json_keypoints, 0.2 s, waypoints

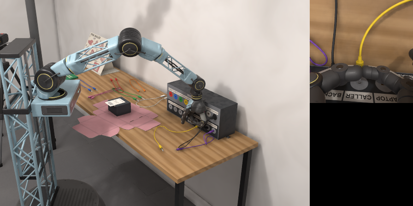R 886 44 49, 7 3 -100, -61 79 -2, 0, tips 0 -10 154, 30 94 176, 0 9 159, -30 95 176. Base. Camera 612 -1929 1112, 1 91 -42, 100 -1 0
{"arm": {"points": [877.7, 40.7, 168.9, 891.9, 36.4, 49.4, 879.8, 52.3, 49.1], "thumb": [0.0, -10.1, 154.0], "index": [30.3, 94.5, 176.1], "middle": [0.0, 8.7, 158.6], "ring": [-30.3, 94.5, 176.3]}, "base": [0.0, 0.0, 0.000]}

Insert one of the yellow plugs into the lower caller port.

{"arm": {"points": [881.9, 42.4, 168.9, 894.8, 36.6, 49.3, 882.7, 52.5, 48.9], "thumb": [0.0, -6.9, 152.5], "index": [30.3, 96.5, 175.6], "middle": [0.0, -5.3, 150.7], "ring": [-30.3, 96.6, 175.3]}, "base": [0.1, 0.0, 0.000]}
